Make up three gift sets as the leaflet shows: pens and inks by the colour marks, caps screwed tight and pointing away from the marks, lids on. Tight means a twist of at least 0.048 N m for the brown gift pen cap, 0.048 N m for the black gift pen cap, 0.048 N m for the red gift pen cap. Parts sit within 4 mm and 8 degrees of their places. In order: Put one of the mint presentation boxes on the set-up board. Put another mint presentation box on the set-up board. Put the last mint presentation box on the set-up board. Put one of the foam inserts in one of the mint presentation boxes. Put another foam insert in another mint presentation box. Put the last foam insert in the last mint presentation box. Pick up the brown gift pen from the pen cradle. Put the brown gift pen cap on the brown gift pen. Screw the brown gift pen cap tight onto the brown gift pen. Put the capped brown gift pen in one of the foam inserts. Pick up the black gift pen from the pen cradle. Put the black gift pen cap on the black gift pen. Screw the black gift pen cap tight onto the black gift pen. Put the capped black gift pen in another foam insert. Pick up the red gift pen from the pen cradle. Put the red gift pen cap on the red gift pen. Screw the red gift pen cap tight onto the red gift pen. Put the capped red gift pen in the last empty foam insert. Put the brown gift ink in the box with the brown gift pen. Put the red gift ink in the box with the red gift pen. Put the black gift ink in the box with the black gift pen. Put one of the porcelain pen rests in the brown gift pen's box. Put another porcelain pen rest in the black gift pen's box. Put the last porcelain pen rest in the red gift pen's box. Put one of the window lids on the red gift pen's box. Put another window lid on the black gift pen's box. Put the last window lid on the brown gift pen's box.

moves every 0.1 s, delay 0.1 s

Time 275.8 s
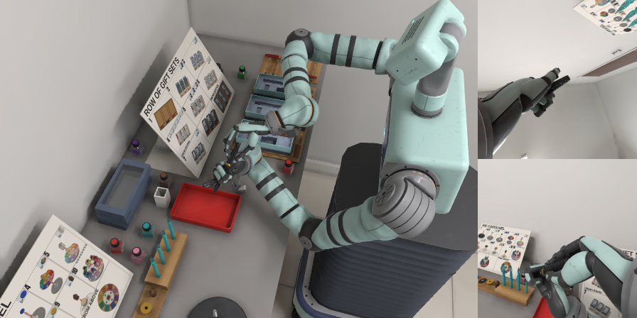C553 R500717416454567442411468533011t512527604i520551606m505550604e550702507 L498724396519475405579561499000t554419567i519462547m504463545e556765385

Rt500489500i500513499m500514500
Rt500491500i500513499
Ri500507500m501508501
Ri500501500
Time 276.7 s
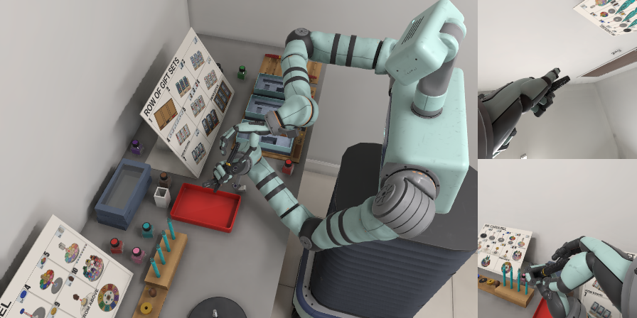C553 R500717416454567442411464529034t512516604i520563605m505563605e550701508 L498724396519475405579561499000t554419567i519462547m504463545e556764385

R502498500519472525500e510484524
R502498501521469527500
R501498501522467528500
R501499500522467528500
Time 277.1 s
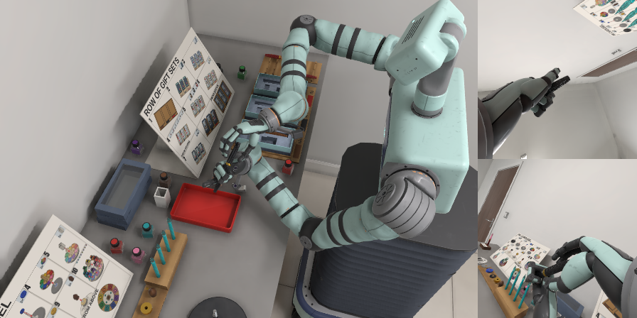C553 R500717416453567442427434483034t512516604i520563605m505562605e554695517 L498724396519475405579561499000t554419567i519462547m504463545e556764385

R501499500522467528500
R501499500522467528500
R501499500522468527500
R501499500522468527500
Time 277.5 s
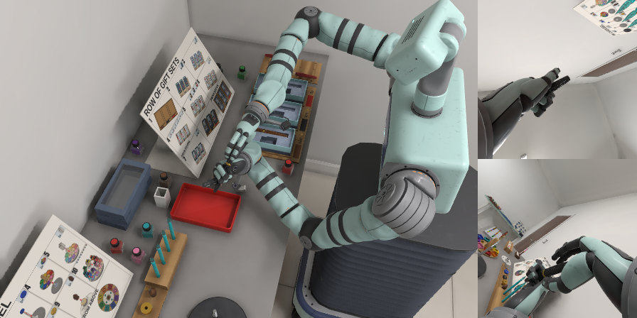C553 R500717416453567442480428434034t512516604i520563605m505562605e557693522 L498724396518475405579561499000t554419567i519462547m504463545e556764385

R501499501522468528500
R501499500522467528500
R501499499522468527500
R501498499522468527500
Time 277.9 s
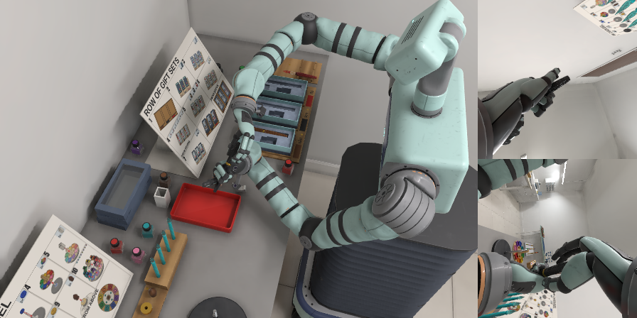C553 R500717416453567442549465420034t512516604i520563605m505562605e553693514 L498724397518475405579561499000t554419567i519462547m504463545e556764385

R501497499521469526500
R501497499517476521500
R501498500513483515500
R502498500507491508500
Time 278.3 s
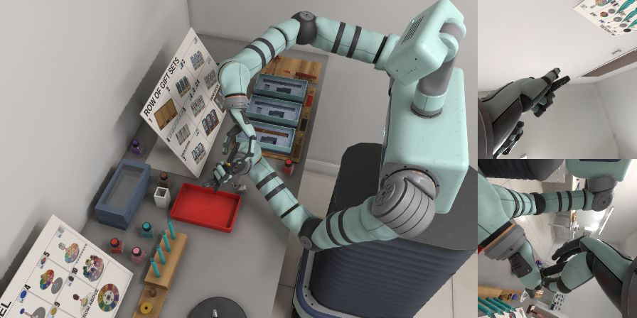C553 R500717416454566441581505441034t512516604i520563605m505562605e550686506 L498724396518475405579561499000t554419567i519462547m504463545e556764385

hold
hold
hold
hold
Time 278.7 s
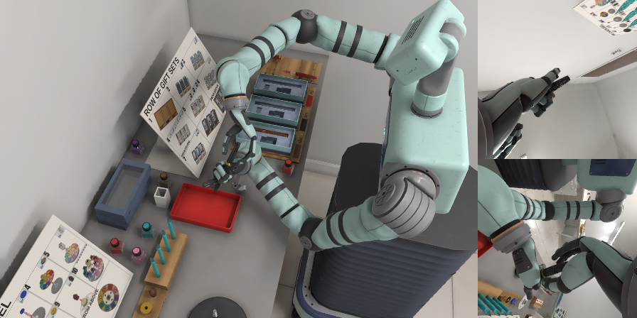C553 R500717416454567442585514449034t512516604i520563605m505562605e550683504 L498724396519475405579561499000t554419567i519462547m504463545e556764385

hold
R501499499
R501499498
hold
hold
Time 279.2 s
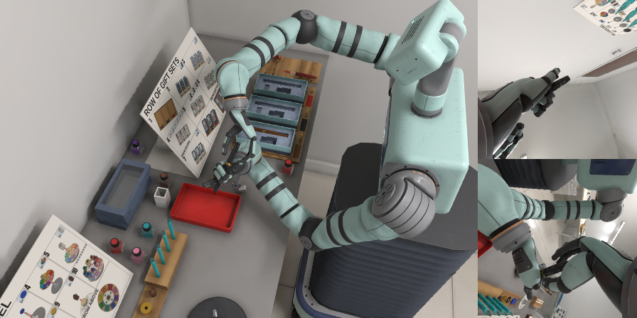C553 R500717416454567442585514448034t512516604i520563605m505562605e550684503 L498724396519475405579561499000t554419567i519462547m504463545e556764385

hold
R501497501500499499500
R500496502500498498500
hold
R501498501
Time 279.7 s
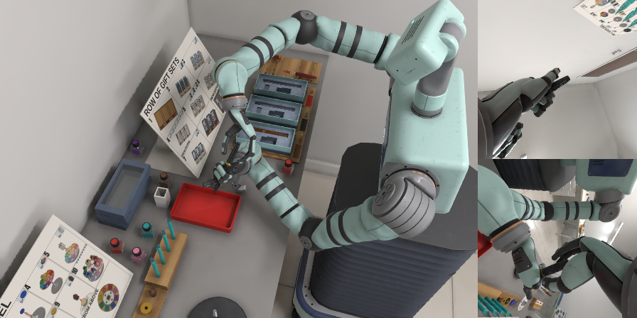C553 R500716416456568441586512450034t512516604i520563605m505562605e550683503 L498724396519475405579561499000t554419567i519462547m504463545e556764385

hold
hold
Rt501502500i500498500m500497500
Rt501504500i500496500m500495500
Ri500496500m500495500
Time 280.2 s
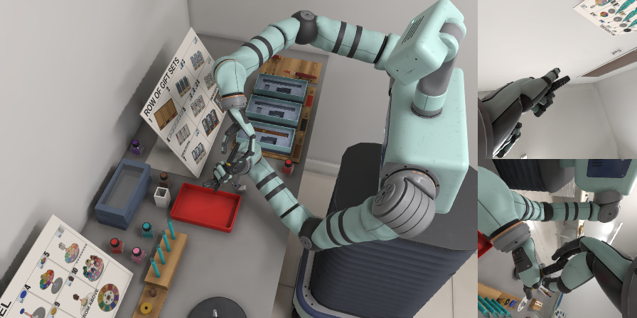C553 R500716416456568441586512450032t512517604i520562605m505561605e550683503 L498724396519475405579561499000t554419567i519462547m504463545e556764385

Rt500503500i500496500m500495500
Rt500503500i500496500m500495500
Ri500496500m500495500
Rt500503500i500496500m500495500
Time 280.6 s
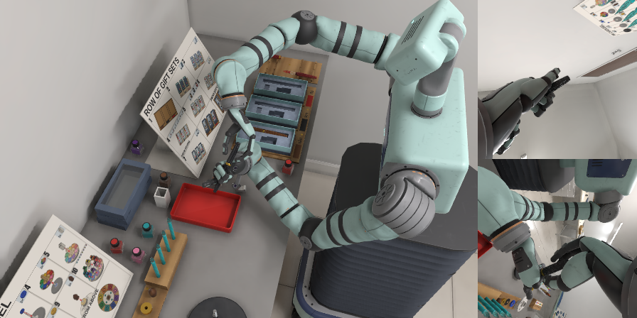C553 R500716416456568441586512450024t513520604i520557605m505556605e550683503 L498724396519475405579561499000t554419567i519462547m504463545e556764385

Rt500503500i500496500m500495500
Rt500503500i500496500m500495500
Rt500503500i500496500m500496500
Rt500503500i500495500m500497500
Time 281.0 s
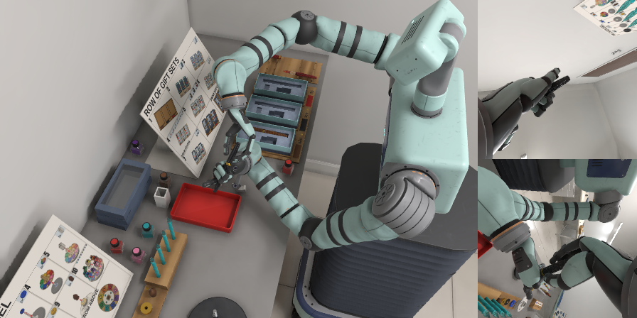C553 R500716416456568441586512450015t513523604i520553605m505550605e550683503 L498724396519475405579561499000t554419567i519462547m504463545e556764385

Rt500504500i500495500m500499499
hold
Rt500500501i500499500m500499500
Rt500506499i499496499m500496499
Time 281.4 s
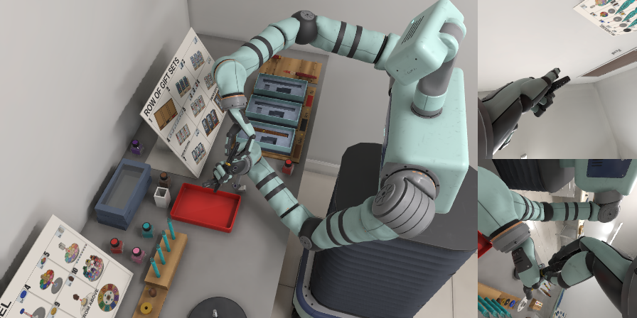C553 R500716416456568441586512450010t513526605i520549606m505548605e550683503 L498724396519475405579561499000t554419567i519462547m504463545e556764385

Rt501513496i499493497m500493497
R501499500499501499500t502518493i498490496m499491496
R501499500494509492500
R501499500488519484500t501512496i498492497m499492497
R501499500483527477500t501512496
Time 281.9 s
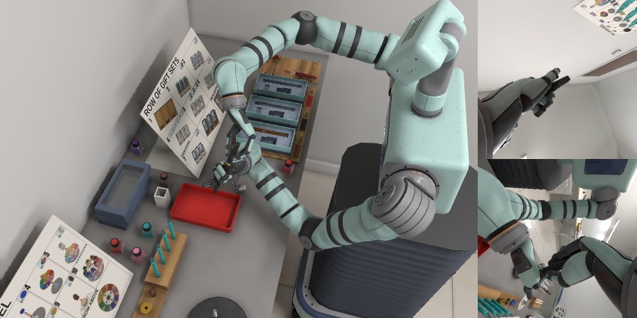C553 R500716416456568441581501441006t513528604i520548605m504546605e550687507 L498724396519475405579561499000t554419567i519462547m504463545e556764385

R501499500480531473500t501514495i498490497m500493497
R501498500478533471500t502517494i498490496m500492496
R502499500478533471500i498489496
R502499499478533471500
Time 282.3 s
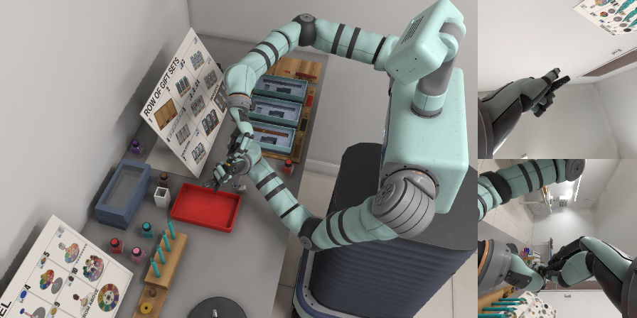C553 R500716416456568441537454419005t513528604i520547605m504545605e555696518 L498724396519474405579561499000t554419567i519462547m504463545e556764385

R502499499478533471500t502518493
R502499499478533471500
R501498498478534471500
R501499499479534471500
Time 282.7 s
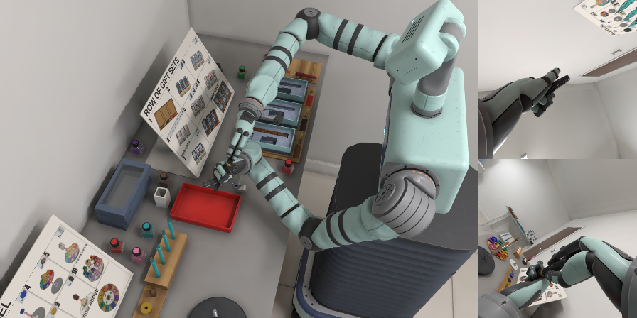C553 R500716416457568440480428433005t512528604i520547605m505544605e557692522 L498724396518475405579561499000t554419567i519462547m504463545e556765385

R501500499480533471500
R501500499481532473500
R502500499482529475500
R502500499486523480500t505518494e492508484
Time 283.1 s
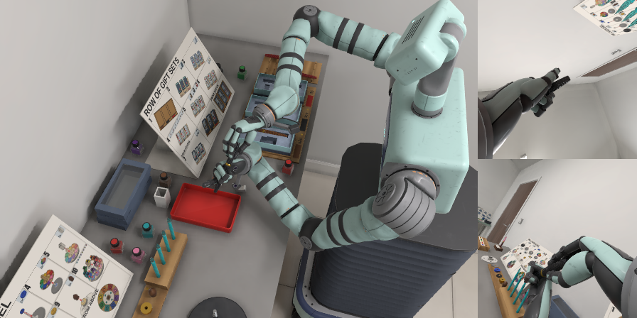C553 R500716416456567441426435481005t511528604i520547605m505545605e555690518 L498724396518475405579561499000t554419567i519462547m504463545e556764385

R502499499490517486500
R502499498495509492500
R502499498499503497500
Rt507517494
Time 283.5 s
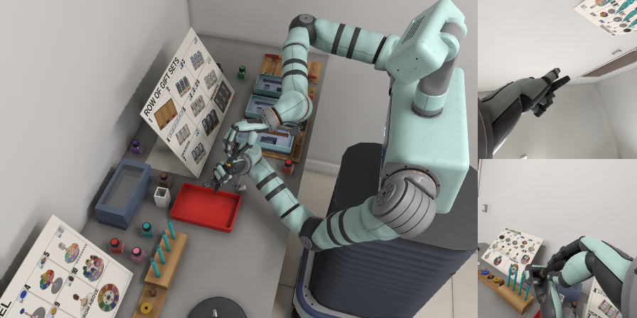C553 R500716416456568441412453511005t510528604i520546605m505546605e552693512 L498724396518475405579561499000t554419567i519462548m504463545e557764385

hold
Rt506512496i498494497m500494497
Rt502504499i499498499m500498499
Rt500499500i500501500m500501500
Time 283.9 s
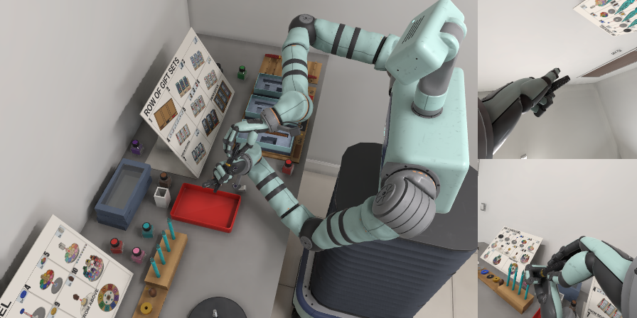C553 R500716416456568441412453511005t510528604i520546605m505546605e552693512 L498724396518474405579561499000t554419567i519462548m504463545e557764385

Rt500499500i500501500m500501500
Rt500498500i500502500m500502500
R501499500t500498500i500502500m500502500
Rt501495500i500507500m500508500
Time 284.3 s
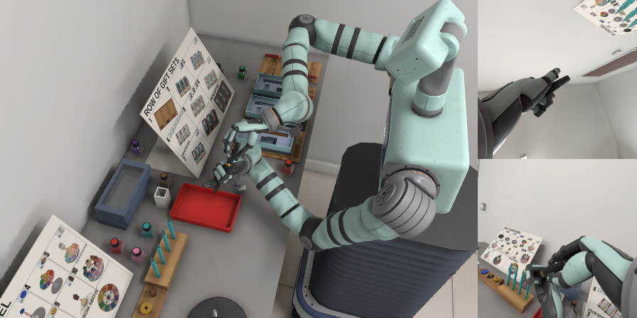C553 R500716416456568441412453511010t509526604i521549605m505548605e552693512 L498724396518475405579561499000t554419567i519462547m504463545e557764385

Rt502490500i500512500m500515500
Rt503489500i500513500m500516499
Rt502493500m500509500
hold
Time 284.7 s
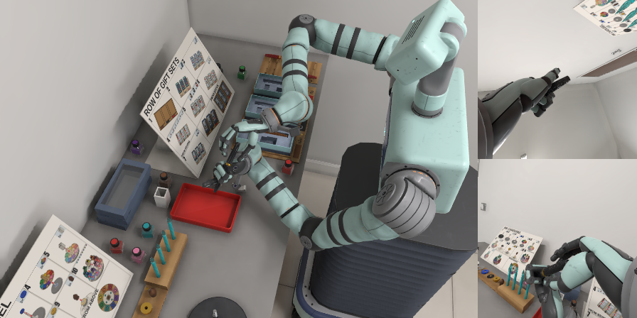C553 R500717416456568441412453511035t512515604i521562605m505564605e552693512 L498724396519475405579561499000t554419567i519462547m504463545e557764385

hold
R502498500t501500500
R503495503m501500500
R506491506
R510485511 L501498500500501500500
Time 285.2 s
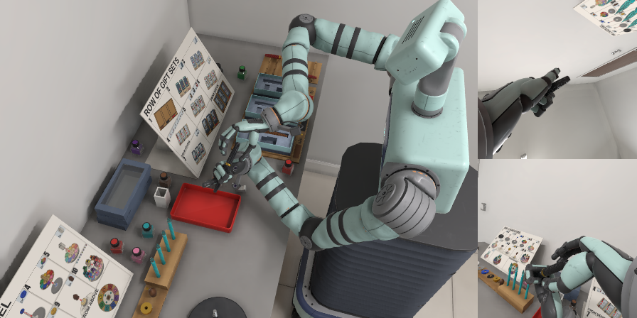C553 R500716417456568441412453511036t512515604i521564605m505564605e552692513 L498724396519475405579561499000t554419567i519462547m504463545e557764385

R514481515500498500500 L501498501499502500500
R517486515503493500500e513482521 L502499503495505500500e497502488
R518494511505488499500e515482522 L504500506491509500500
R518504506508482498500e515485519 L504501508486515499500
